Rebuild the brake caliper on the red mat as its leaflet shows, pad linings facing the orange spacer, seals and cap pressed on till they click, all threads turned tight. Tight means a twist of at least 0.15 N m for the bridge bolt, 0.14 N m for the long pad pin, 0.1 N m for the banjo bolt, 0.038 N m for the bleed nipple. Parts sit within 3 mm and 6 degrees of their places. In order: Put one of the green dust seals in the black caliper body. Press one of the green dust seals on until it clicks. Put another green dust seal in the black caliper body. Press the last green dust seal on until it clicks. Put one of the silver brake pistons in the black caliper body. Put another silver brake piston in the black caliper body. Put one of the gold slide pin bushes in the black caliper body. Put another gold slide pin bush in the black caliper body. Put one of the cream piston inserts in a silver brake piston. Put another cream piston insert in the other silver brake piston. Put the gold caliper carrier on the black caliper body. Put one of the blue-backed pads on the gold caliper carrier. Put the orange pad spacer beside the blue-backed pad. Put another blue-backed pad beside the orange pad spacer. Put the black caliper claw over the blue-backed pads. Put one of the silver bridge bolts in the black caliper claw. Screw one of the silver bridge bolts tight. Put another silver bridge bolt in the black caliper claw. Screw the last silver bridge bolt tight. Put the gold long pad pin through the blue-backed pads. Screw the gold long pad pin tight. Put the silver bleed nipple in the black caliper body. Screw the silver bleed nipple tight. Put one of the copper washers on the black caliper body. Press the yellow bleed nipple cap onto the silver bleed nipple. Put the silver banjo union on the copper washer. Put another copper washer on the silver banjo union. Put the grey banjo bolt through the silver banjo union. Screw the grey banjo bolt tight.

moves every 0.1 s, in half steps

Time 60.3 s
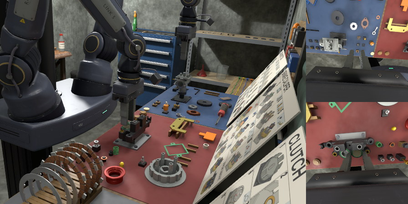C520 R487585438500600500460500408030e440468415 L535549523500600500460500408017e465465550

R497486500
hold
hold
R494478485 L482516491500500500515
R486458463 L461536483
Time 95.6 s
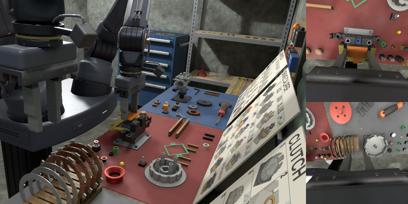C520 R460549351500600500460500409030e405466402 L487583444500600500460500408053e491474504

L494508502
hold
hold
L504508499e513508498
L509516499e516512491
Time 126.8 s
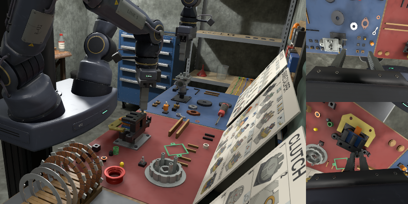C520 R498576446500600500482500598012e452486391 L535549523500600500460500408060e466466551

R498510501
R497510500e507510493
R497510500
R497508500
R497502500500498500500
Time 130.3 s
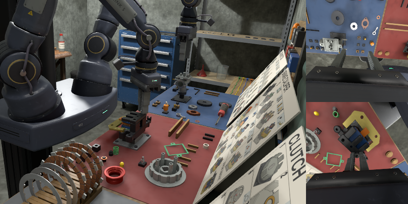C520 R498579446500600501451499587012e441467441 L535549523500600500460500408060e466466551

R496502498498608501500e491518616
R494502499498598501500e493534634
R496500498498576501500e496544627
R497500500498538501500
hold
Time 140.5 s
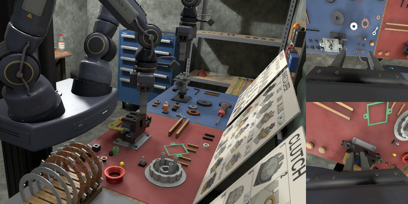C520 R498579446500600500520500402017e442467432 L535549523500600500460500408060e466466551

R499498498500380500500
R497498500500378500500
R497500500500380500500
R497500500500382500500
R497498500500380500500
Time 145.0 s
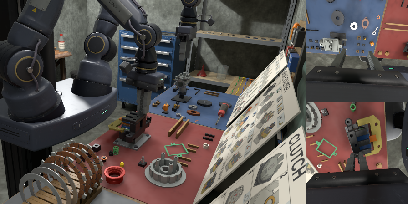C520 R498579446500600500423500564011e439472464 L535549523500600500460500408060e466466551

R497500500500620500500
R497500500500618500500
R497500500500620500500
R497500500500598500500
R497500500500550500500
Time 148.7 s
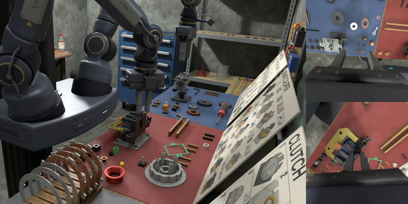C520 R498579446500600500586500551017e445470416 L535549523500600500460500408060e466466551

R497500500500382500500
R497500500500382500500
R497500500500382500500
R497498500500382500500
R497498500500404500490
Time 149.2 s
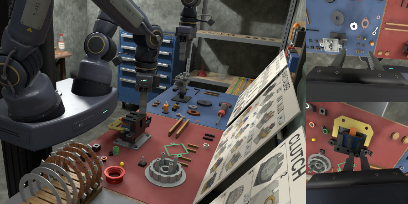C520 R498579446500600500494500600017e448474407 L535549523500600500460500408060e466466551

R497500500500450500500
hold
hold
hold
hold
R500498500500522500500
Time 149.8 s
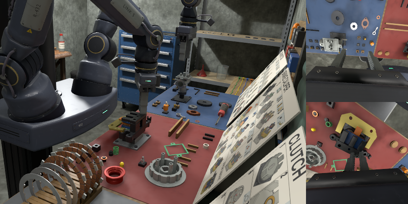C520 R498579446500600500481500598012e448475406 L535549523500600500460500408060e466466551

R498498501502570499500
R500498500502606499500
R499500498500616500500
R499500498500618500500e491484540
R499500498499622498500
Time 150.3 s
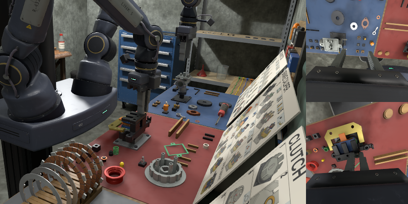C520 R498579446500600501565500576012e446472413 L535549523500600500460500408060e466466551

R499500498497620500500
R497500500500620500500
R497500500500618500500
R497500500500620500500
R497498500500618500500
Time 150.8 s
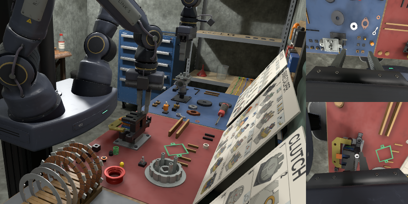C520 R498579446500600500597500474011e444469422 L535549523500600500460500408060e466466551

R497498500500618500500
R497498500500620500500
R497498500500620500500e493494546
R497498500500622500500
R497498500500620500500
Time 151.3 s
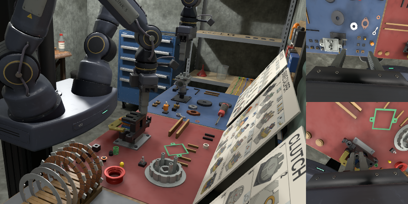C520 R498580446500600500519500402011e442467433 L535549523500600500460500408060e466466551

R497498500500618500500
R497500500500620500500
R497498500500606500500
R497498500500574500500
R497498500500548500500
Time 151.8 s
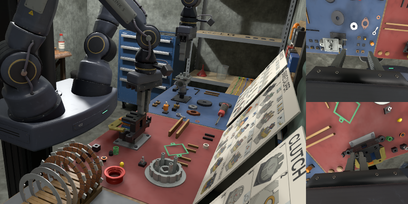C520 R498580446500600500430500428011e441467443 L535549523500600500460500408060e466466551

R497498500500540500500
R497498500500538500500
R497498500500540500500
R497498500500556500500e498504533
R497500500500584500500
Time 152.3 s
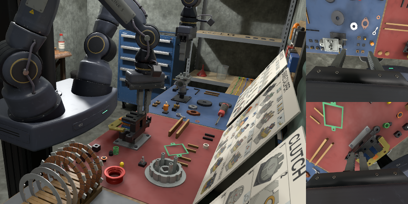C520 R498580446500600500407500464011e440468449 L535549523500600500460500408060e466466551

R497500500500608500500
R497500500500616500500
R497500500500620500500
R497500500499618498500
R497498500500490500500
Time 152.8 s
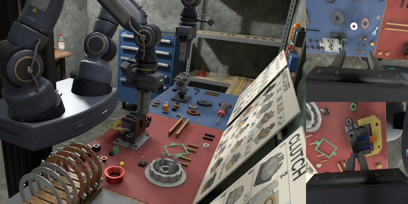C520 R498580446500600500416500554011e439471463 L535549523500600500460500408060e466465551

hold
hold
hold
hold
R496498498500536500500
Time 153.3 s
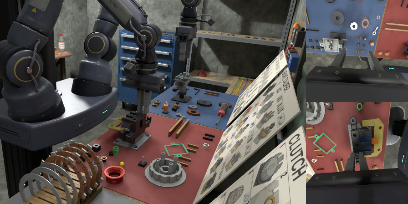C520 R498580446500600500410500544011e440470459 L535549523500600500460500408060e466465551

R496498498500576500500
R496498498500592500500
R497498500500594500500
R497500500500594500500
R499500498497594500500
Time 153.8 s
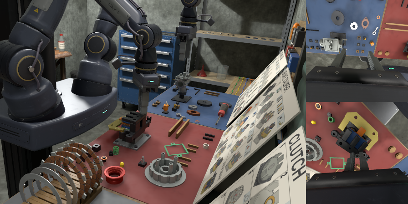C520 R497579446500600501474499597012e439475470 L535549523500600500460500408060e466465551

R499500498497590500500e502532552
R499500498500586500500
R499500498500556500500
hold
hold
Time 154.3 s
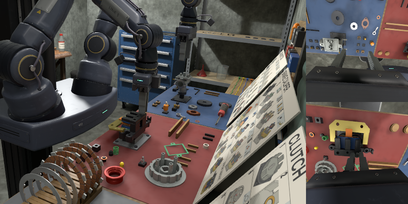C520 R498579446500600500523500597012e440480479 L535549523500600500460500408060e466465551

hold
R496500498500500500510
R496500498500500500506
hold
hold
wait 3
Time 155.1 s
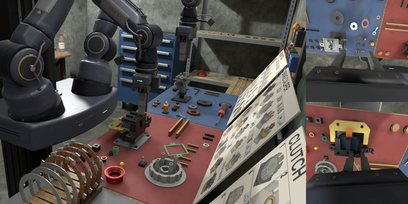C520 R498580446499600500523500597018e440480479 L535549523500600500460500408060e466465551

hold
R497492500
R497480500
R499472498e486498505
R499472498e488502511
R497480500e492502510
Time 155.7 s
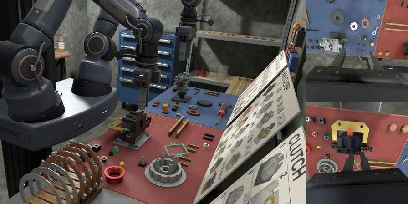C520 R498575446500600500523500597018e437480480 L535549523500600500460500408060e466466551

hold
hold
hold
hold
R483502485502466499504
R468506471502428499500
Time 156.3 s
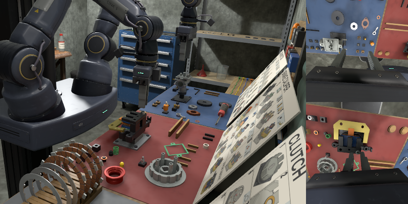C520 R497574445500600500513500599018e436478478 L535550524500600500460500408060e466465551

R457508462500404500500
R453508460499392498500
R451508458499388498500
R450510457500388500500
R451512458500388500500
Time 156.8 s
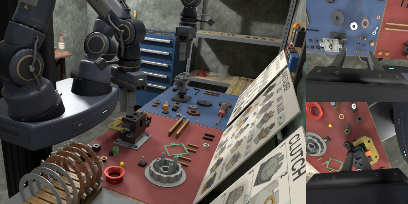C520 R485577434500600500425500566022e431466457 L535549523500600500460500408060e466465551

R453512460500390500500
R451512458498388501500
R451514458497390500500
R451516458500388500500
R451518458500390500500
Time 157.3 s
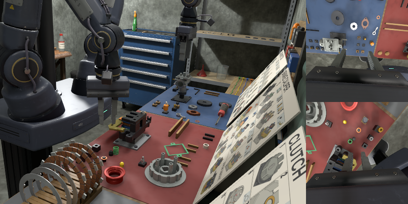C520 R472581423500600500405500468022e424461433 L535549523500600500460500408060e466465551

R453520457500390500500
R454524462498394501500
R466534472498422501500
R479542483500450500500
R490530492500476500500
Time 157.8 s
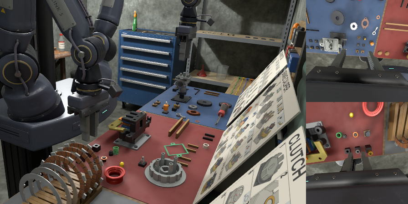C520 R463589414500600500457500410022e425462420 L535549523500600500460500408060e466465551

hold
R497500500
hold
R497500500
R498510501
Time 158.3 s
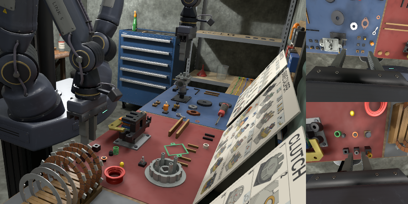C520 R462591414500600500460500408022e426463420 L535549523500600500460500408060e466465551

R498522501
R497526502
R496522501
R496512501
hold
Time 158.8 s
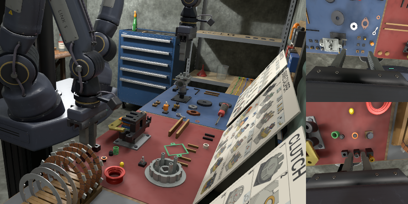C520 R462596414500600500460500408022e434465420 L535549523500600500460500408060e466465551

R498500501
R500500500500500500485
hold
hold
R497498500
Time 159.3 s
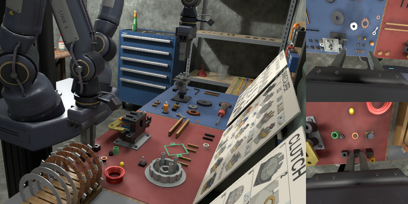C520 R462597414500600500460500408012e435465420 L535549523500600500460500408060e466465551

hold
hold
hold
hold
R498472501
R500444500500496500500
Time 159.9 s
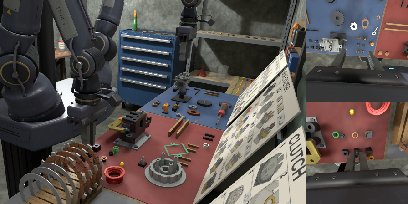C520 R462593414500600500460500408012e431464420 L535549523500600500460500408060e466465551

R506424505500472500500
R512418511500444500500
R522436514500418500500e443498484
R527464518498400501500
R529480521498392501500
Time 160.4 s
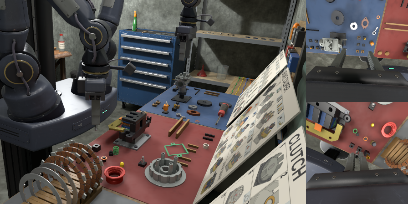C520 R468577418500600500527500404012e413462416 L535549523500600500460500408060e466466551

R528488519500394500500
R527490518502396499500
R528488519500394500500
R528488519499392498500
R528490519500394497500
